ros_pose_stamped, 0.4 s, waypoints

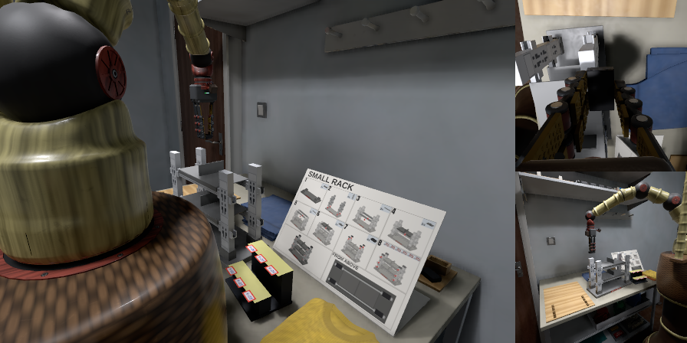R 463 592 363, 1 0 -100, 100 7 1, 28. Base. Camera 40 -359 514, 55 78 -29, 82 -58 1
pose: {position: {x: 0.4626, y: 0.5917, z: 0.3634}, orientation: {x: 0.680, y: 0.733, z: 0.001, w: 0.003}}
gripper: {position: 0.0282}
base: {forward: 0.0000, left: 0.0000, turn_left: 0.000}

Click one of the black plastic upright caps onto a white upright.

pose: {position: {x: 0.4455, y: 0.6088, z: 0.3431}, orientation: {x: 0.664, y: 0.748, z: 0.001, w: 0.000}}
gripper: {position: 0.0000}
base: {forward: 0.0001, left: -0.0004, turn_left: 0.000}
